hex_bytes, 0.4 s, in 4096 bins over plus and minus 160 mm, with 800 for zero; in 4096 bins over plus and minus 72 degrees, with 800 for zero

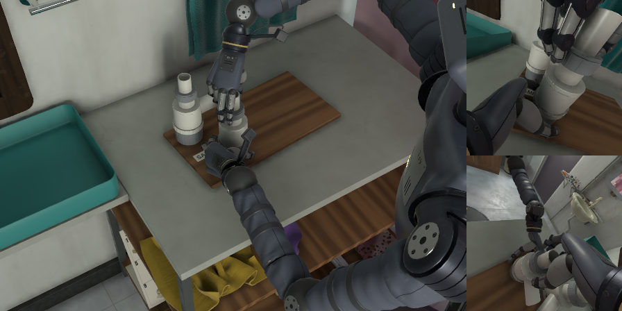R -12 989 1061, 0 100 0, -35 0 -94, 69, tips 14 5 125, 24 88 126, 7 88 126, -10 41 63, -21 39 58. L -13 1124 1057, 36 57 74, 90 0 -44, 87, tips 15 4 124, 24 -99 126, 6 -98 126, -10 -42 59, -22 -41 53. Base. Camera 1165, -1 74 68, 100 1 0

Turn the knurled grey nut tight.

80B7FD7D580080080049D8108027FC8008008008008008008017FA81F7FB80280F80080080080080080018F7FC7EA8038018267FB8008187FB8017FA829804805822800800800
